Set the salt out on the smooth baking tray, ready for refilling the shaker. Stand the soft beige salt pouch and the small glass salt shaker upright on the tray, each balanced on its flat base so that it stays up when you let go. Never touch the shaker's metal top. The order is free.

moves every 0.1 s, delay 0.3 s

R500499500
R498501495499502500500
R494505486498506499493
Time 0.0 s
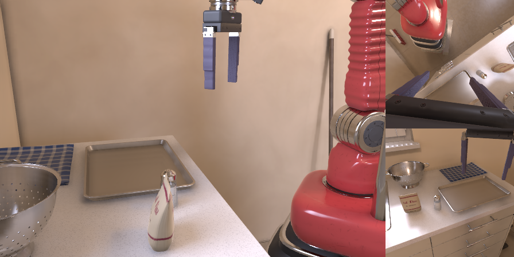C515 R519532468500600500451500413128

R489510476497510498500
R484515468496513497495
R481517462495516497500
R481518460495517497495
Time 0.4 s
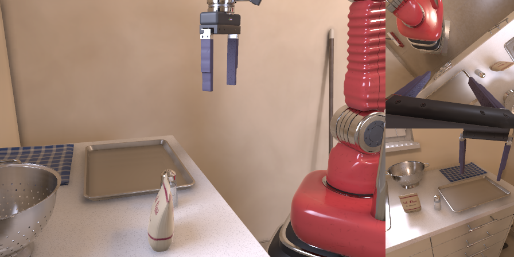C515 R516535462502600497444499417121

R481518460494517497500
R480518460494516497496
R480517460494516497500
R480517460494517498495
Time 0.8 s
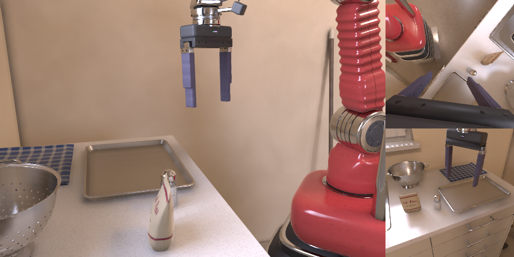C515 R507544444506599489424497436107

R480517460494517498500
R480517460494517497495
R480518460494517497500
R480517460494517497495
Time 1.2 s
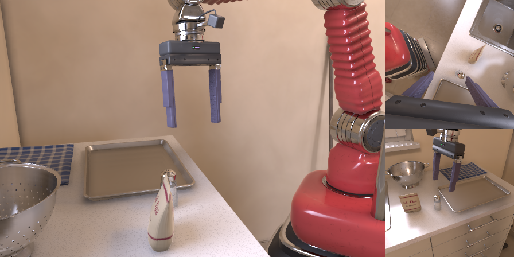C515 R499550429506598481411496454102

R480516461494516498500
R480516462494515498500
R483514468495513498500
R487510476496511499500
